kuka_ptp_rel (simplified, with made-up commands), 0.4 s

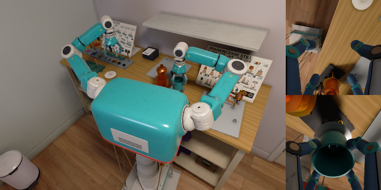R joints 93 42 -62 110 -77 100 23, 372 -88 1081, 0 -1 -100, -40 -92 1, 61, tips 0 -38 123, 37 0 123, 0 37 123, -38 0 123. L joints 80 83 -44 104 -70 115 100, 394 382 1177, 0 0 -100, 57 82 0, 80, tips 0 47 123, 47 0 123, 0 -46 123, -47 0 123. Torso joints 453. Base. Camera -469 -287 1798, 63 35 -70, 41 -91 -8

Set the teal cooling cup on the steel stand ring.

R: PTP_REL {A1 0.00, A2 -0.14, A3 -0.10, A4 0.18, A5 -0.35, A6 -0.27, A7 0.29}
R: GRIP(46.5)
R: SET_index({index_x 0.0, index_y 1.0, index_z 0.0})
R: SET_ring({ring_x 0.0, ring_y 1.0, ring_z 0.0})
L: GRIP(80.0)
